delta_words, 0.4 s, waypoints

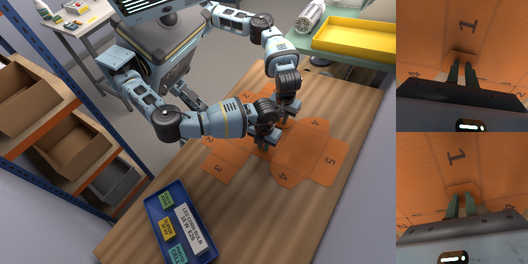R 105 755 466, 1 100 0, 79 0 -61, 16. L 202 755 587, 0 100 0, -78 0 62, 15. Base. Camera 776, -16 78 60, 98 20 0

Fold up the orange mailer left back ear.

R left 3 up 48 away 3 tipaway 0 L left 1 up 46 away 1 tipaway 0 open 1 B500500500
